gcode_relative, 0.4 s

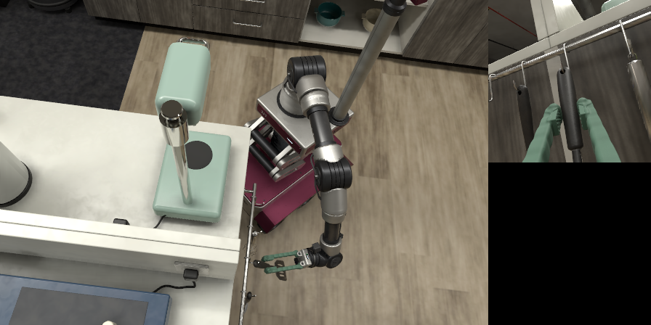R 548 423 134, 85 -41 34, -42 -91 -2, 20. Camera 844 520 1412, -33 -31 -89, -78 63 7

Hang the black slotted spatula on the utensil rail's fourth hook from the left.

G91 G1 X14.1 Y-8.4 Z-9.8 A-6.7 B-10.6 C0.9 S0.0
